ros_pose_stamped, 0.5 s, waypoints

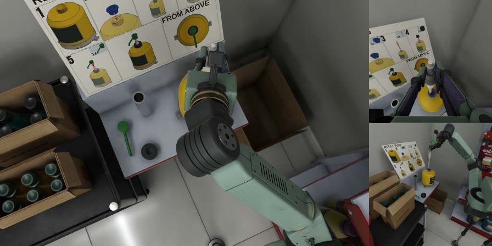R 675 -351 422, 65 -51 -57, -62 -79 -1, 19. Base. Camera 488 -169 1005, 17 -11 -98, -53 -85 0
pose: {position: {x: 0.6745, y: -0.3514, z: 0.4224}, orientation: {x: 0.836, y: -0.292, z: 0.440, w: 0.149}}
gripper: {position: 0.0185}
base: {forward: 0.0000, left: 0.0000, turn_left: 0.000}

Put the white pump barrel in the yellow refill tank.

pose: {position: {x: 0.6706, y: -0.3590, z: 0.2800}, orientation: {x: 0.837, y: -0.293, z: 0.437, w: 0.152}}
gripper: {position: 0.0089}
base: {forward: 0.0000, left: -0.0003, turn_left: 0.000}
